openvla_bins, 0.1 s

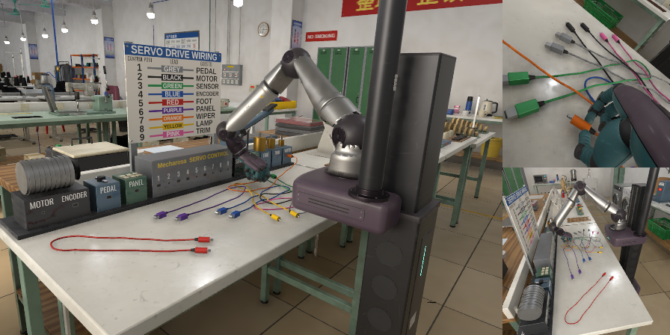R 26 59 1362, 3 90 43, 94 12 -32, 3, tips 18 34 106, 18 58 108, 6 45 63, -10 42 56, -22 42 51. Base. Camera 403, 4 -97 -25

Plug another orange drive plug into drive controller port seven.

128 131 129 128 128 128 0 128 128 128 128 129 128 128 128 128 128 128 128 128 128 128 128 128 128
